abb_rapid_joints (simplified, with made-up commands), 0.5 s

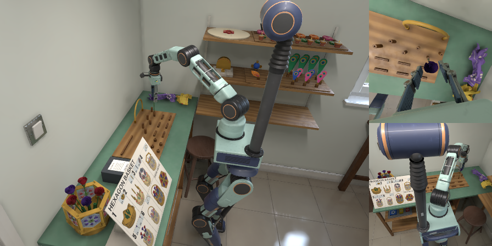R joints 32 56 -13 61 10 59 -74, 551 -423 170, 5 -9 -99, 50 -86 10, 52. Torso joints 382. Base. Camera 149 1045 970, 10 -83 -55, -99 -15 6
MoveAbsJ [31.5,56.0,-13.2,60.9,10.3,58.7,-73.6], v10, fine, tool0;
g_MoveTo 52.5;
Set_torso [381.9];
Set_base [0.0,0.0,0.0];

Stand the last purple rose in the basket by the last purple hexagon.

MoveAbsJ [31.7,56.7,-13.1,60.8,10.3,57.9,-73.6], v20, fine, tool0;
g_MoveTo 31.5;
Set_base [0.0,0.1,0.0];
